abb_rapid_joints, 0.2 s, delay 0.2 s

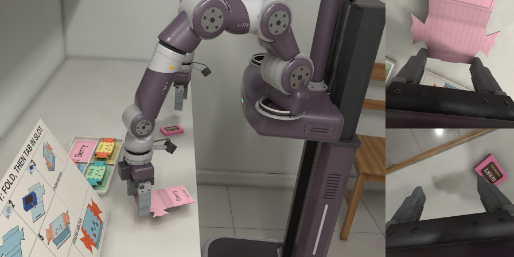R joints 4 40 8 130 -2 2 3, 354 -207 83, 1 0 -100, 7 100 0, 94. L joints 28 32 42 82 0 24 0, 405 373 59, 0 0 -100, -47 88 0, 79. Torso joints 708. Base. Camera 250 1217 712, 3 -89 -46, -100 -7 7
T_ROB_R: MoveAbsJ [3.7,39.6,7.9,129.5,-2.5,2.4,3.0], vmax, fine, tool0;
T_ROB_R: g_MoveTo 93.9;
T_ROB_L: MoveAbsJ [28.2,32.1,41.9,82.0,0.1,24.0,-0.2], vmax, fine, tool0;
T_ROB_L: g_MoveTo 78.6;
Set_torso [708.3];
Set_base [0.0,0.0,0.0];

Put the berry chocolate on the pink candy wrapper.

T_ROB_R: MoveAbsJ [3.7,39.6,7.9,129.6,-2.4,2.3,2.9], vmax, fine, tool0;
T_ROB_L: MoveAbsJ [28.2,32.1,41.9,81.9,-0.1,24.0,0.0], vmax, fine, tool0;
T_ROB_L: g_MoveTo 68.4;
Set_base [6.0,2.1,4.5];
